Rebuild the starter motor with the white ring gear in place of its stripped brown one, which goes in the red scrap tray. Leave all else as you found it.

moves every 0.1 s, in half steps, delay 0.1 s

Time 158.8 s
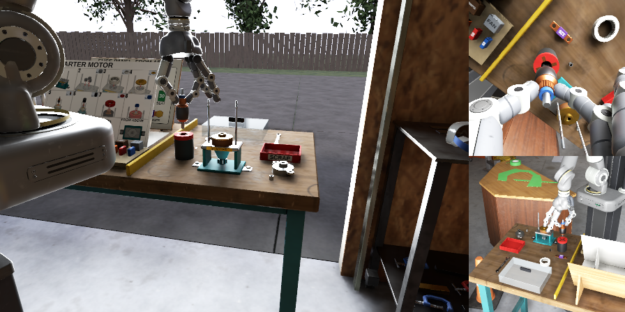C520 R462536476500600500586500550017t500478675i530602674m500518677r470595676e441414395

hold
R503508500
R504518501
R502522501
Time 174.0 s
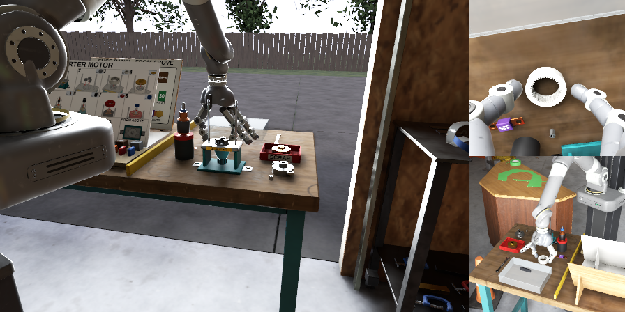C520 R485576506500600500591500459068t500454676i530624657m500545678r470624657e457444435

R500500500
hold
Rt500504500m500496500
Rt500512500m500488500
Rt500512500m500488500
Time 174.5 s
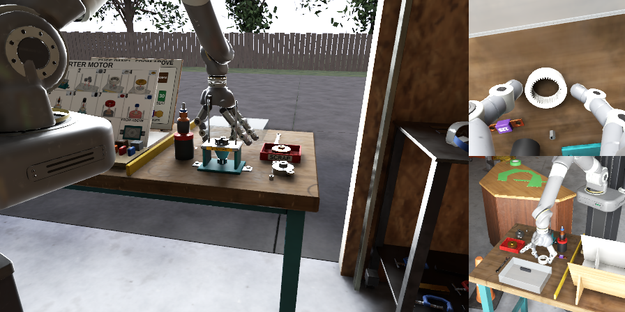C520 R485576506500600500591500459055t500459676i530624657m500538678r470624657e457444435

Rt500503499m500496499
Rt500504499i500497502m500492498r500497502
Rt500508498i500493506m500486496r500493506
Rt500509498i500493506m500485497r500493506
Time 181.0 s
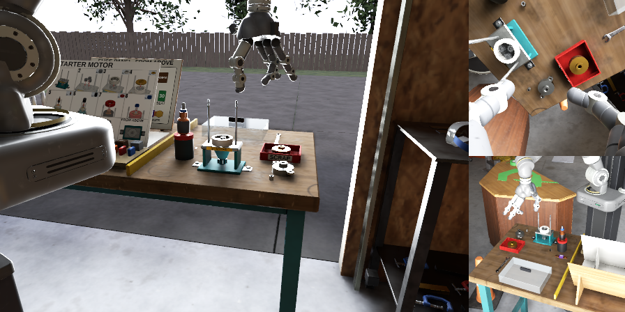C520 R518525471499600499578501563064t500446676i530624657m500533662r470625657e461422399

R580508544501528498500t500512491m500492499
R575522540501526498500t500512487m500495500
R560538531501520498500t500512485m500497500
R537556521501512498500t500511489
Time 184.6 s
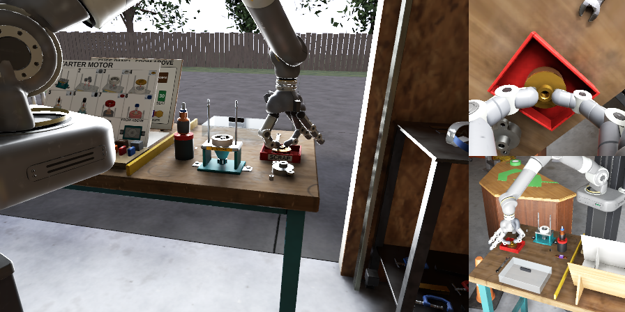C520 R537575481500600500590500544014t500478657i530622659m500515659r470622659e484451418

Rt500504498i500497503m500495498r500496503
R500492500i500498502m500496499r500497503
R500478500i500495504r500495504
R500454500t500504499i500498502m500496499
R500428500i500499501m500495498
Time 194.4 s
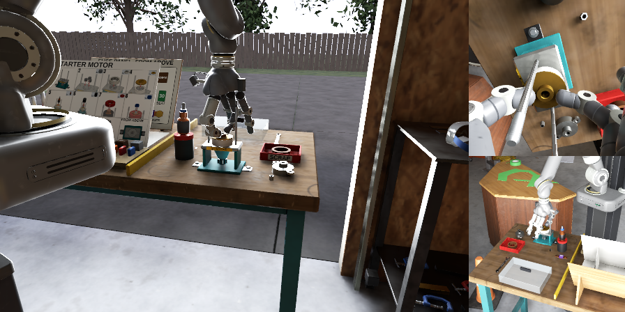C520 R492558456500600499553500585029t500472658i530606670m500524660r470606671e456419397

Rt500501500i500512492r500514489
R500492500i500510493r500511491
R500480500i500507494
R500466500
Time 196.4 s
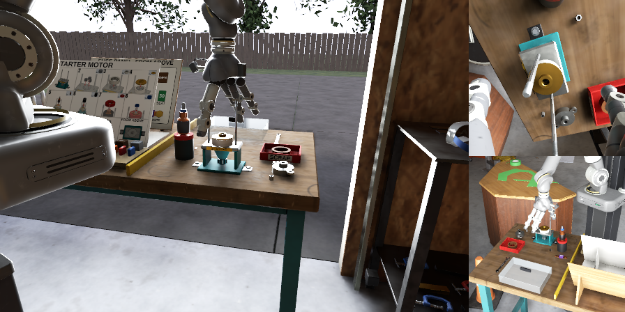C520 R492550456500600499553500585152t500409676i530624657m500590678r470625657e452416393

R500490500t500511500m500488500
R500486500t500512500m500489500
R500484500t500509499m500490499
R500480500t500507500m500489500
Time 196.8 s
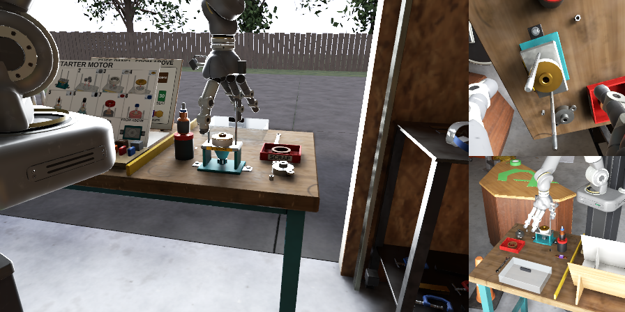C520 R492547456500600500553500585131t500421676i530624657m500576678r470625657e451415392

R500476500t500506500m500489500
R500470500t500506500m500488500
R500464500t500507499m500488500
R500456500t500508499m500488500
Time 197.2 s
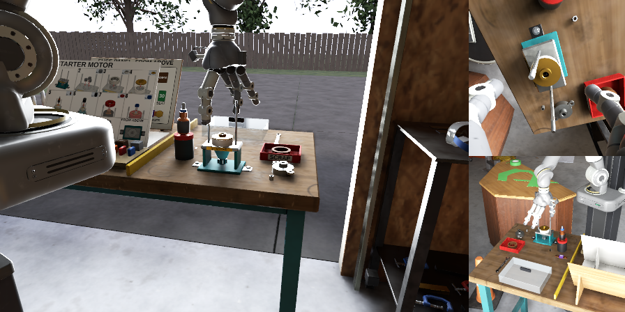C520 R492540456500600500553500585109t500429676i530624657m500561678r470625657e447414389

R499450502t500508500m500488500
R495448504t500508500m500488500
R489448507500504500500t500509500m500488500
R479458514500510500500t500510500m500488500
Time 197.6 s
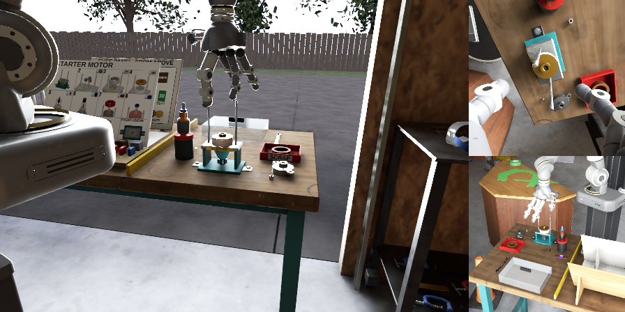C520 R490528457501600500555500583083t500439676i530624657m500545678r470625657e441411386

R466474521500516500500t500510500m500488500
R458490528500520500500t500510500m500488500
R454504530499522502500t500509500m500489500
R454514530499522502500t500511500m500495500
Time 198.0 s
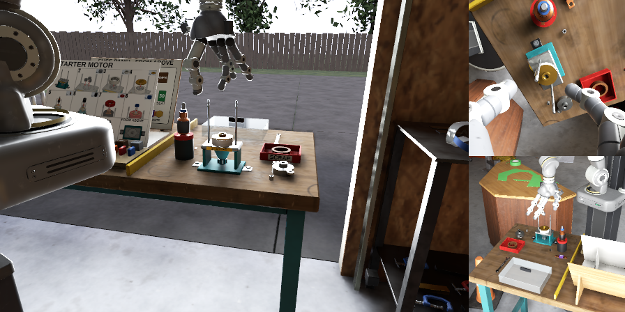C520 R481526464500600500568500574058t500450676i530624657m500531678r470625657e438411387

R454518530500522500500t500512500m500496500
R452516529502520501500t500512500
R455514528502520501500t500512500
R459514527500518500500t500501500m500498500
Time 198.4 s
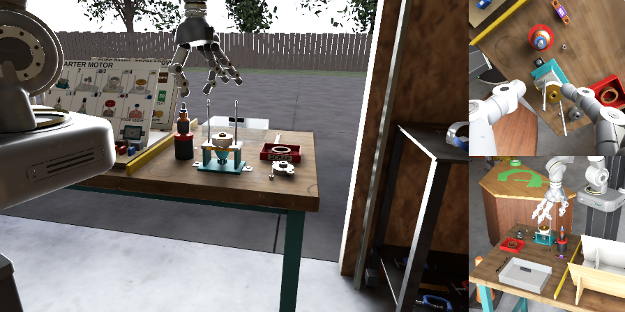C520 R471530470500600500579500562042t500463676i530624657m500529678r470625657e438411390

R463514525500516500500t500505498i500497502m500490497r500498501
R468510521502514501500t500504500i500501500m500501500r500500499
R474508518502512501500t500505500r500501499
R479506514500510500500t500504500m500505501
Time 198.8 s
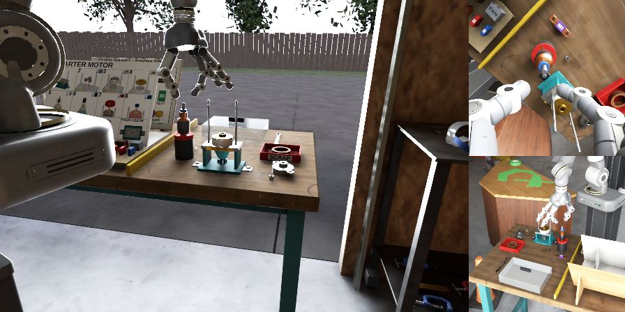C520 R464532474500600500584500554037t500466676i530624657m500527678r470624657e438412394

R484506511500508500500i500499501m500496499r500500501
R488504506t500507498i500493506m500487496r500494506
R496502502500502500500t500502500i500500501m500498500r500499501
R500500500m500506502r500501499
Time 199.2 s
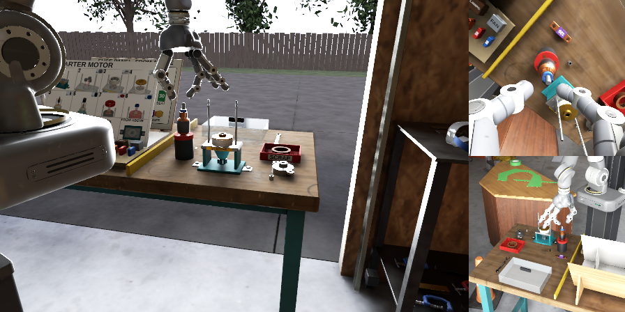C520 R462533476500600499586500550028t500471675i530622659m500522676r470622659e438413395

hold
Rm500505501
R500508500i500501499
R502526501
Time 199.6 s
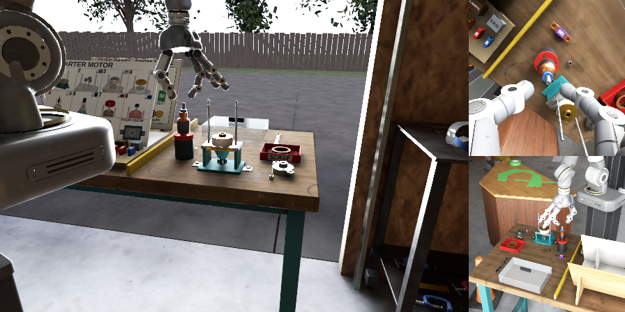C520 R462534476500600499586500550036t500470676i530624657m500529678r470625657e439413395

R504542501
R504550501
R502546501
R500536500
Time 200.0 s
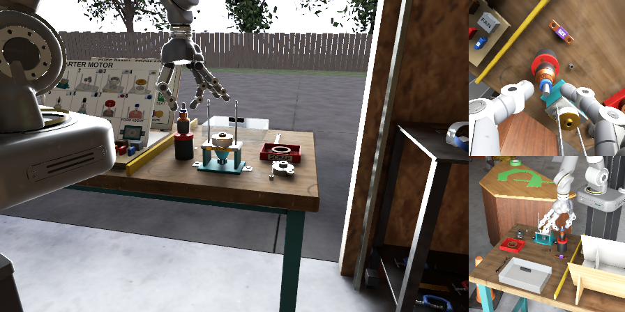C520 R463544476500600499586501551036t500470676i530625657m500529678r470625657e443415400

R500522500e514506505
hold
R501502498
hold
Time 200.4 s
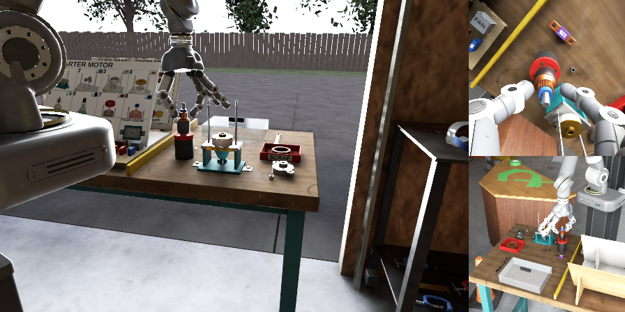C520 R463547476500600499586500550036t500470676i530625657m500529678r470625657e445416401

R500500500
Rt500508500m500491500
Rt500511500m500488500
Rt500501500m500498499
Rt500506499i500497503m500491497r500497503
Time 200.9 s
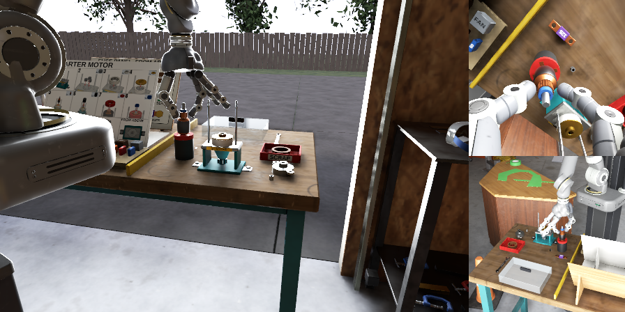C520 R463547476500600499586500550021t500476676i530625657m500521678r470625657e444416401

Rt500510497i500493506m500485494r500493506
Rt500515495i500493506m500478492r500493506
Ri500492506r500492506
Rt500514495i500492506r500492506
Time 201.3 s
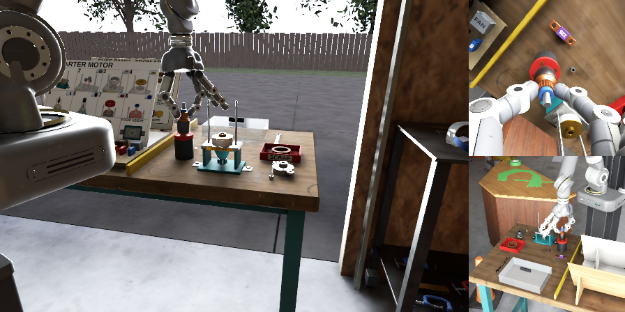C520 R463547476500600499586500550017t500477675i530618662m500518677r470618662e445416401

Ri500492506r500492506
Ri500492505r500492505
Ri500492505r500492505
Ri500492505r500493504
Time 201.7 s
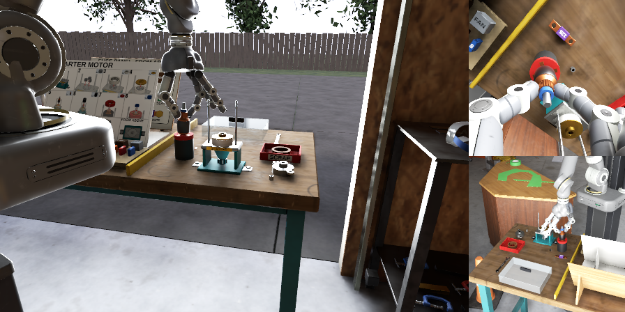C520 R463547476500600499586500550017t500478675i530608669m500518677r470608670e445416401

R500498500i500492505r500492504
R500496500i500493504
R500486500r500494503
R500472500r500494503
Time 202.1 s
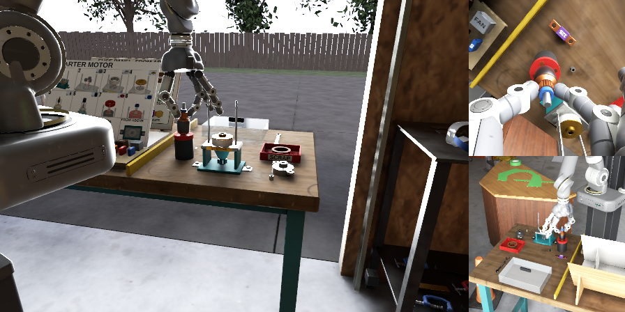C520 R463546476500600499586501550017t500478675i530600675m500518677r470600674e444416400

R501450498
R502424497i500498501
R516406489501492498500
R538398474501480498500
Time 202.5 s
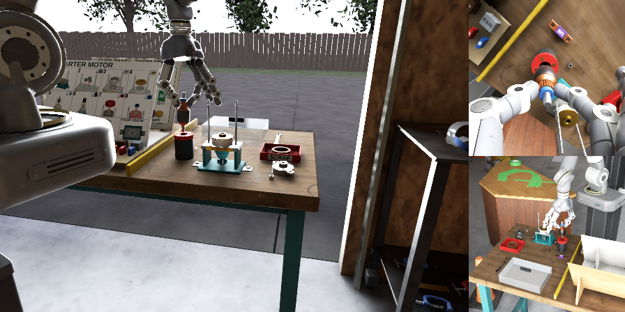C520 R464531475501600500585499553017t500478675i530597676m500518677r470595676e438412393

R562400459500472500500
R579412447500464500500
R585426442500460500500
R587432441498458499500
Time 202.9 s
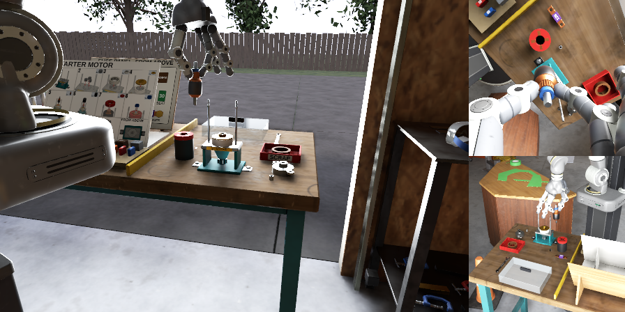C520 R478514466501600502571498570017t500478675i530597676m500518677r470595676e432409383

R575468449500464497500
R551528466501478498500
R526574482500488500500
R509590495
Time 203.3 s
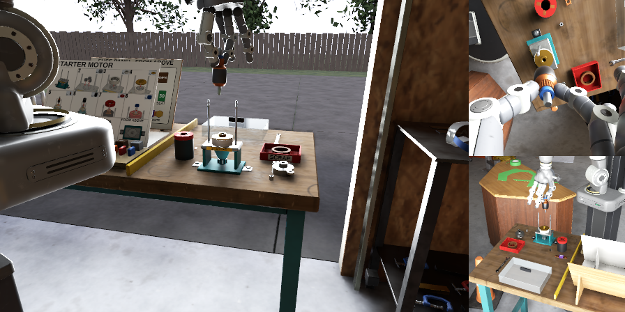C520 R492515456501600503553497585017t500478675i530597676m500518677r470595676e434409382

R501582498498500499500
R498564499
R498542499
R498516499
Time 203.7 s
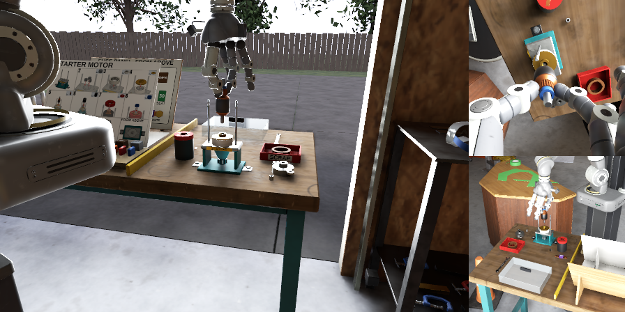C520 R492531456501600502553498585017t500478675i530597676m500518677r470595676e440411386

hold
hold
R500498500
R500502500501500498500
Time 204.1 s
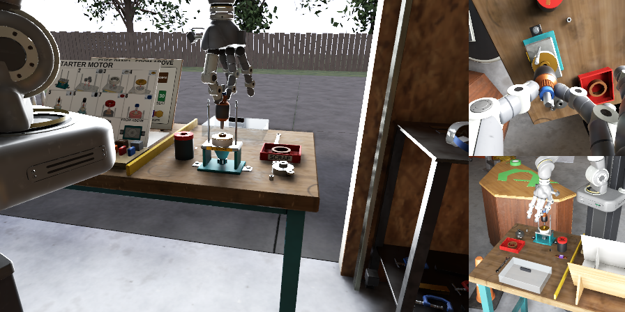C520 R492531456502600502553497585017t500478675i530597676m500518677r470595676e440411386

R496508499505500496500
R496508499505500496500
hold
hold
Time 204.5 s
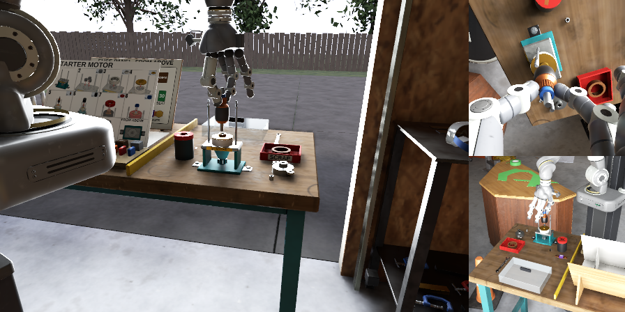C520 R491533456504600505553494585017t500478675i530597676m500518677r470595676e439411386

R500498500
hold
R498500499
R498506499501500498500
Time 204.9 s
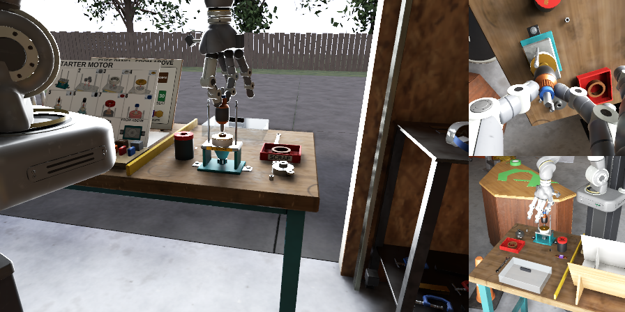C520 R491533456504600505553494585017t500478675i530597676m500518677r470595676e439411386

R498508499
R500508497
R501506498
hold
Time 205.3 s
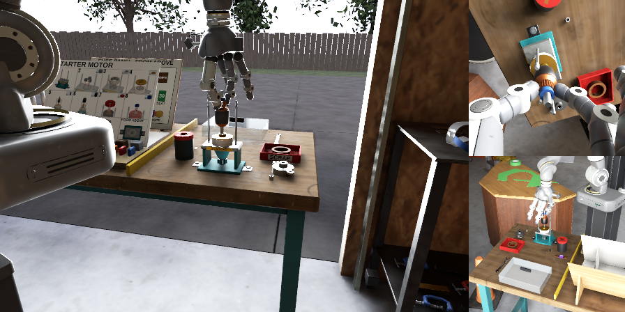C520 R491535456504600505553493584017t500478675i530597676m500518677r470595676e440411386

hold
hold
hold
R500504500
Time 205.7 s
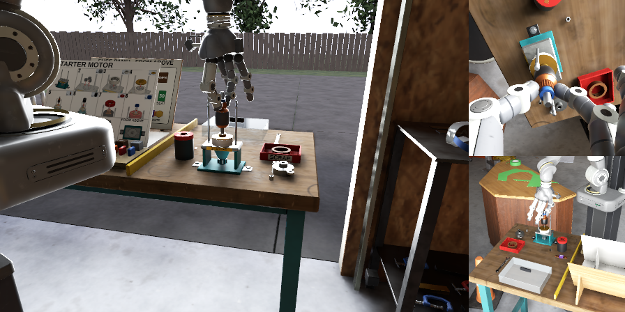C520 R491535456504600505553493585017t500478675i530597676m500518677r470595676e440411386

R500510500
R500512500
R500510500
R498510499
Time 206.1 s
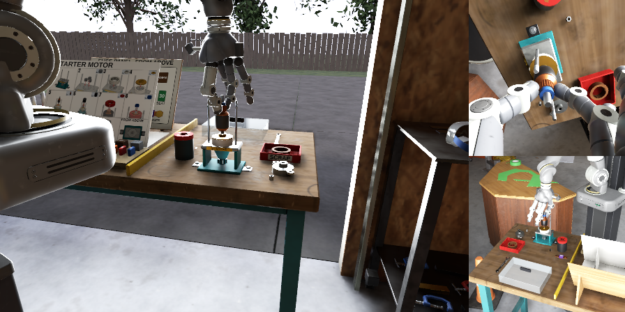C520 R491538456504600505553493585017t500478675i530597676m500518677r470595676e442412387

R498510499
hold
R500500500
hold
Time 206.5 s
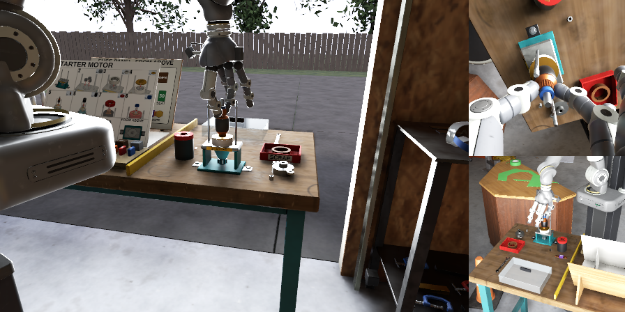C520 R491540456504600505553493584017t500478675i530597676m500518677r470595676e442412388

hold
R500500500t500510497m500484494
Rt500503499m500495498
Rt500499500m500501500
Rt500498500m500502500
Rt500497500m500503500
Rt500496500m500504500
Rt500493500i500513492m500507500r500515492
Rt500495500i500517490r500519489
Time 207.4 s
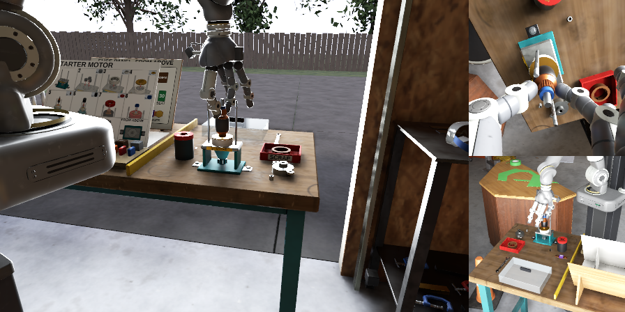C520 R491540456504600505553493585026t500474676i530597676m500523678r470595676e442412388

Ri500516490r500519489
Ri500516489r500516489
R500498500t500496500i500512491m500505500r500511491
R500488500t500487500m500513500
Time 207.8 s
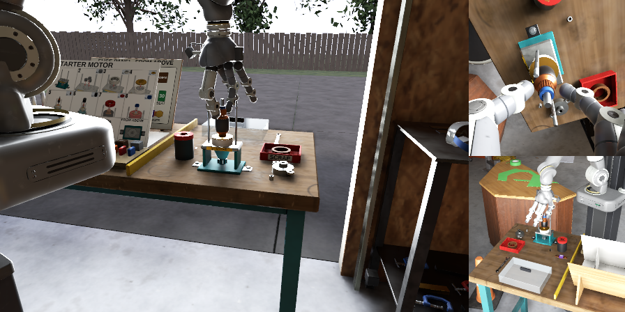C520 R491540456504600505553493585035t500470676i530618662m500528678r470619662e442412388

R500472500t500484500i500504497m500516500r500505496
R498452499
R495440504499502502500m500506500
R472450519497514500500r500502498
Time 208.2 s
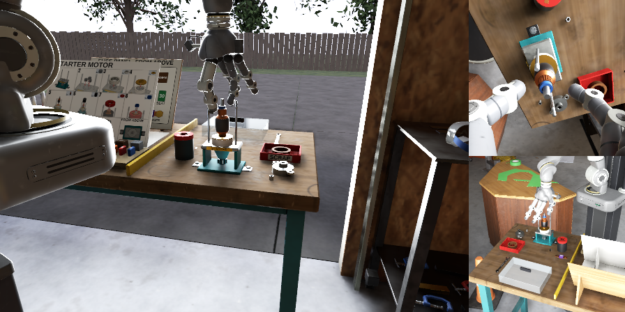C520 R491532456504600506553493584064t500455676i530624658m500543678r470623658e437410385

R446474537496526502500
R429512549496532505500
R424548552496536505500
R424566552496536505500e532516547
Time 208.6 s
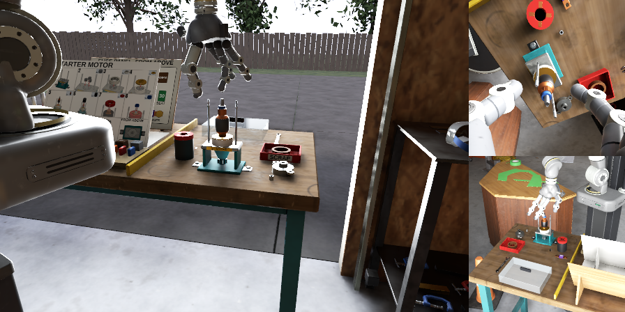C520 R477532466503600502572497569067t500454676i530624657m500544678r470624657e437411389

R425568551499534504500e534520551
R440570542499528504500
R458572528500520503500
R478566516502512501500
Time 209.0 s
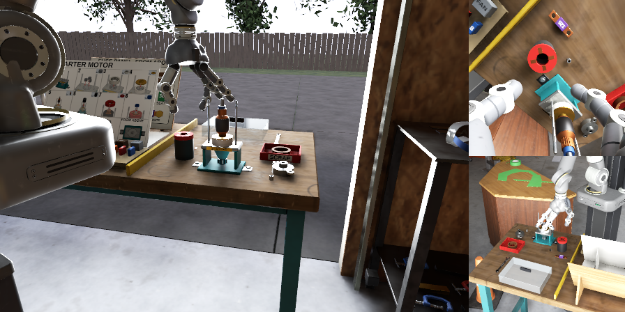C520 R464546474500600499584500554067t500453676i530624657m500544678r470624657e444416401

R489550504
R497526500
hold
hold
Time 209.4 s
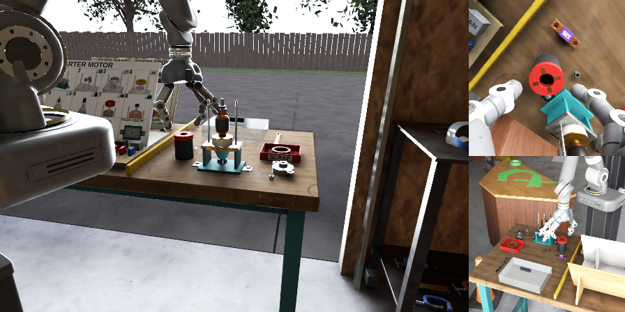C520 R462555476500600500586500550067t500453676i530624657m500544678r470624657e446418405

hold
R500518500
R500540500
R500552500
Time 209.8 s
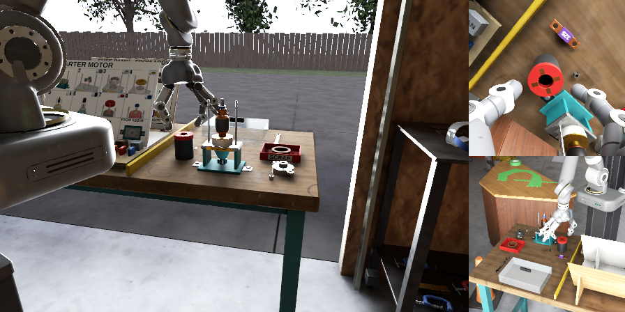C520 R462557476500600500586500551067t500453676i530624657m500544678r470624657e448420408

R501550498
R500542497
R498532499
R500516500
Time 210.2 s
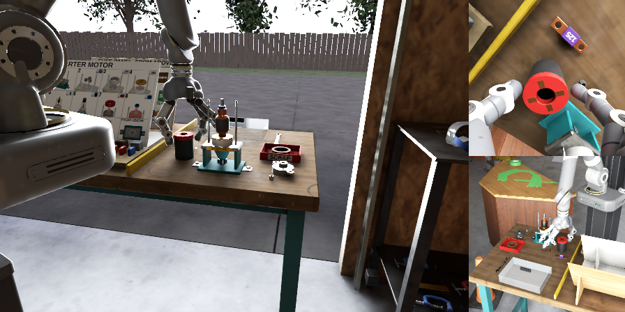C520 R462568476500600500586500551067t500453676i530624657m500544678r470624657e451424413

R500504500
hold
hold
Rt500504500m500496500
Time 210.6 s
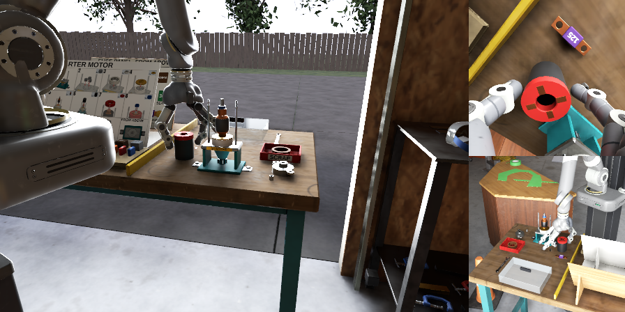C520 R462569476500600500586500551066t500454676i530624657m500543678r470624657e451424413

Rt500512500m500488500
Rt500512500
Rt500502500m500497500
Rt500505498i500496503m500493498r500496504
Rt500510497i500493506m500484496r500493506
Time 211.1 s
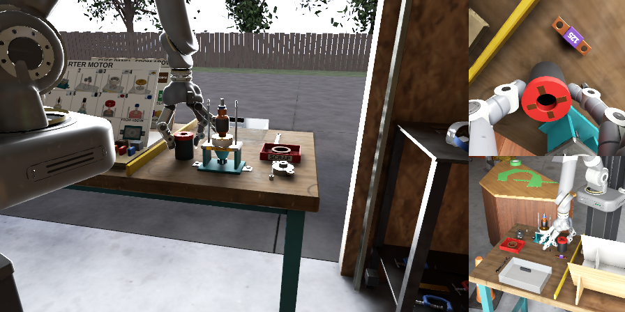C520 R462569476500600500586500551054t500460676i530624657m500537678r470624657e451424413

Rt500513497i500492506m500481495r500493506
Ri500492506r500492506
Rt500515497i500492506m500480495r500492506
R500496500i500492505r500492506
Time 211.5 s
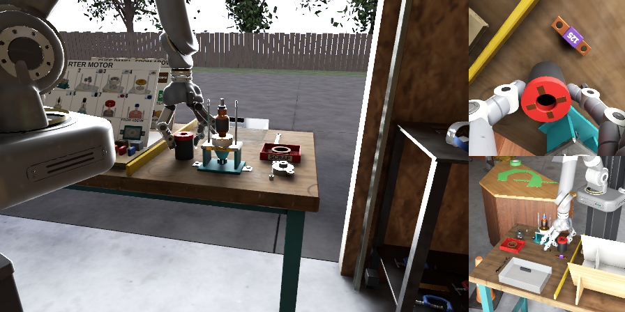C520 R462569476500600500586500551051t500461676i530614666m500535677r470614665e451424413

R500492500i500492505r500492505
R500482500i500492505r500492505
R500466500i500492505r500494504
R500442500i500492505r500493504
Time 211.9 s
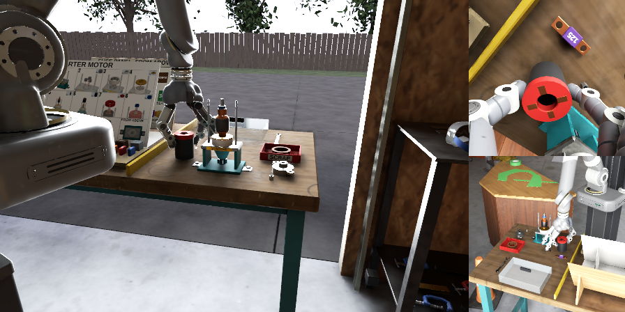C520 R462566476500600500586500551050t500462676i530604672m500535678r470605672e450422411

R501418498i500492504m500479494r500496502
R501398498
R501384498r500498501
R506380495499498502500i500498501r500497501
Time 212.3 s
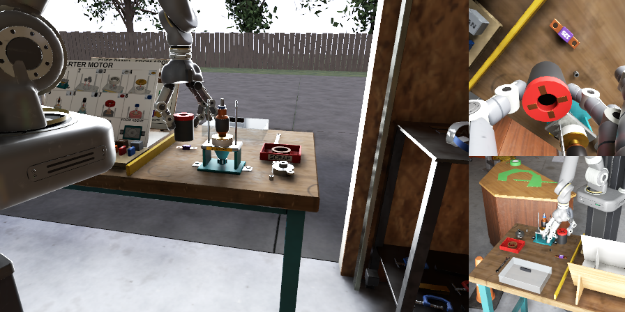C520 R462548475500600500586499551050t500462676i530596676m500535678r470601674e442415400

R519382489499492502500
R545398472499480502500
R568418454499468502500i500499500r500497501
R586434445497462500500
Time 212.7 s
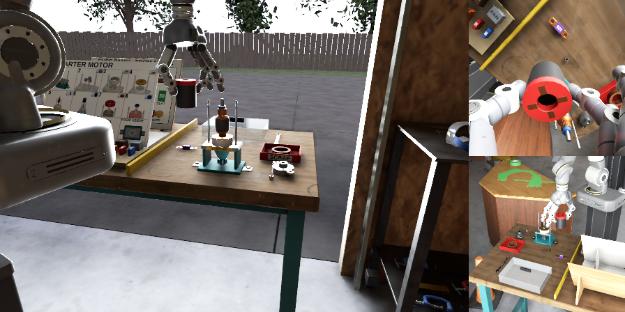C520 R471523470500600501578500563050t500462676i530595676m500535678r470597675e435410388

R591444441498458499500
R586460445500460500500
R575478449497466500500
R546508470498480499500
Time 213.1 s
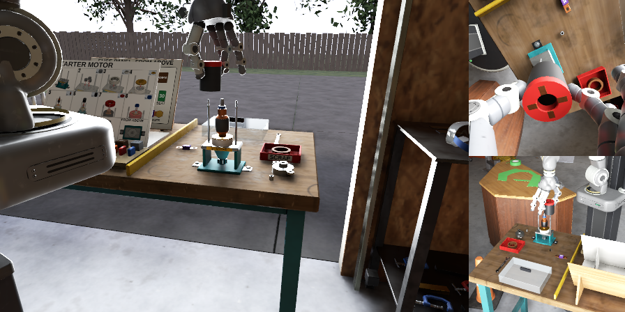C520 R487515459500600501558500581050t500462676i530594676m500535678r470595676e435409384

R519530489498492499500
R501524498
R500506500
hold
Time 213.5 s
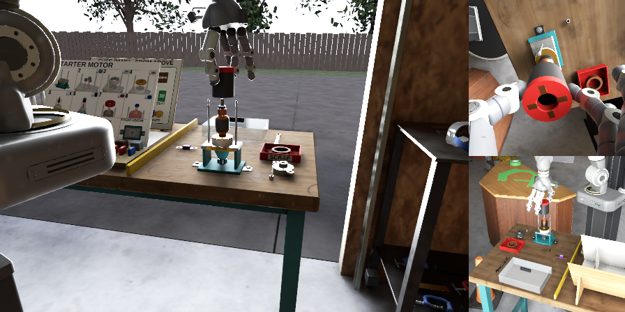C520 R492520456500600500553500585050t500462676i530594676m500535678r470595676e437410385

hold
R496510499
R494526501
R496540499
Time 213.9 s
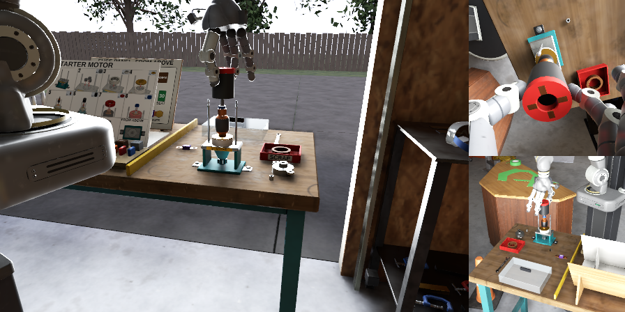C520 R491523456500600500553500585050t500462676i530594676m500535678r470595676e438410385

R500548500
R500554500
R500550500e528510509
R498542499e525508507
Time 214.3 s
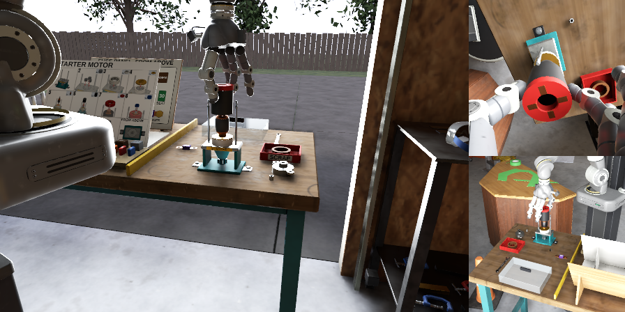C520 R491533456500600499553501585050t500462676i530594676m500535678r470595676e443412388

R500532497e517506508
R500526500e513506510
R500526500
R498526499
